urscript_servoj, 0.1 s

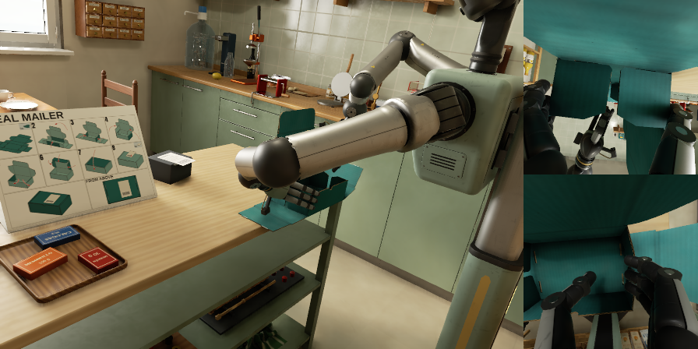R joints 113 18 -118 123 -68 -9 -77, 473 -84 934, 31 -5 -95, -2 -100 5, 41, tips 0 -31 145, 23 28 147, 0 28 147, -23 28 147. L joints 56 59 -82 101 -33 32 -46, 476 101 877, -2 -90 -44, 100 0 -5, 126, tips 0 91 135, 23 -88 138, 0 -89 137, -23 -88 138. Torso joints 727. Base. Camera -185 1118 1380, 58 -74 -35, -75 -65 12
servoj([1.9805, 0.3152, -2.0655, 2.1530, -1.1798, -0.1622, -1.3521]) # right
rq_move(171) # right
set_thumb([0.000, -0.031, 0.145]) # right
set_index([0.023, 0.028, 0.147]) # right
set_middle([0.000, 0.028, 0.147]) # right
set_ring([-0.023, 0.028, 0.147]) # right
servoj([0.9854, 1.0313, -1.4336, 1.7654, -0.5826, 0.5522, -0.8086]) # left
rq_move(0) # left
set_thumb([0.000, 0.091, 0.135]) # left
set_index([0.023, -0.088, 0.138]) # left
set_middle([0.000, -0.089, 0.137]) # left
set_ring([-0.023, -0.088, 0.138]) # left
set_torso([0.727])
set_base([0.000, 0.000, 0.0000])

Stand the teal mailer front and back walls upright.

servoj([2.0377, 0.5446, -2.1097, 2.2568, -1.1376, -0.1821, -1.4948]) # right
rq_move(173) # right
servoj([0.9844, 1.0301, -1.4346, 1.7637, -0.5814, 0.5519, -0.8115]) # left
set_thumb([0.000, 0.090, 0.135]) # left
set_middle([0.000, -0.087, 0.138]) # left
set_ring([-0.023, -0.088, 0.137]) # left
set_base([0.000, 0.000, 0.0002])
